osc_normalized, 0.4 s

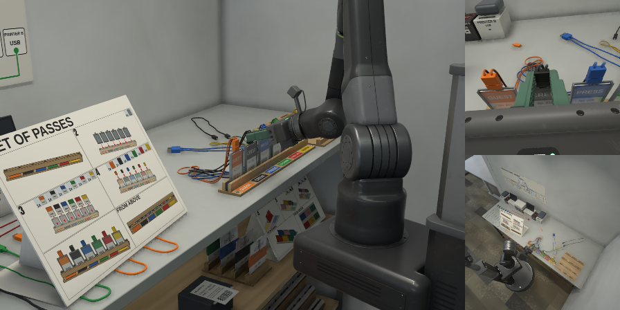R 443 -41 1022, 91 25 -32, 27 -96 1, 20. Base. Camera -510 957 1413, 68 -66 -31, -70 -72 0

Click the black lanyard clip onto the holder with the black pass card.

[0.005, 0.000, 0.040, 0.000, 0.000, 0.000, 1.00, 0.000, 0.000, 0.000]
